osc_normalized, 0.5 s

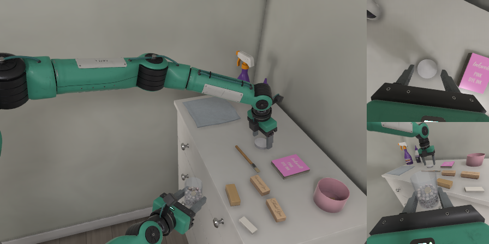R 542 399 1016, 17 96 -21, 98 -17 0, 51. L 635 788 981, 12 18 -98, 82 -57 0, 72. Camera 784 -104 1715, -38 70 -61, 88 48 0

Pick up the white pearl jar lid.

[0.000, 0.000, 0.000, 0.000, 0.000, 0.000, 0.25, 0.009, -0.001, -0.093, 0.000, 0.000, 0.000, -0.31]
